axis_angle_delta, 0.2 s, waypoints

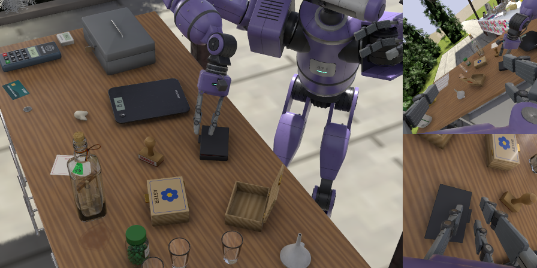R 519 -270 1089, 53 -1 -85, 28 -94 19, 32. L 397 149 1385, 67 -69 -28, -74 -57 -36, 128. Camera 1753 158 2231, -70 -25 -67, -35 94 1

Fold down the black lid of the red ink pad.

right position: 0.0 -0.4 -1.3; rotation: -0.93 -0.36 0.00 3.2
left position: 0.0 0.0 0.0
